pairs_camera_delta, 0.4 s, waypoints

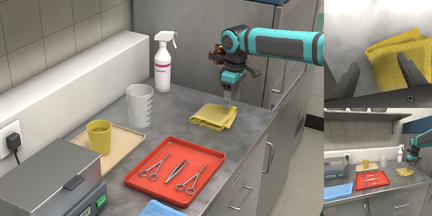R 237 -23 1594, -1 87 49, -51 42 -75, 65. Camera 829, 1 -87 -49

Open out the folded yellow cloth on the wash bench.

position x=-3 y=+32 z=+14
